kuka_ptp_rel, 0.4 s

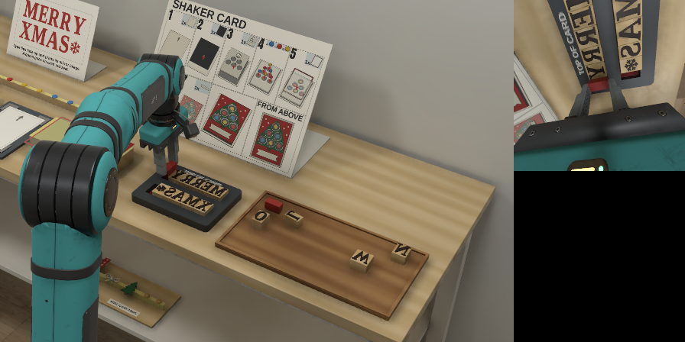R joints -28 15 93 -2 68 -67, 724 352 847, 7 1 -100, -99 -10 -7, 33. Camera -375 -634 1923, 66 46 -59, 59 -81 4

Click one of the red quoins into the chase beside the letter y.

PTP_REL {A1 0.22, A2 0.90, A3 -0.59, A4 0.97, A5 1.83, A6 -0.59}
GRIP(23.8)
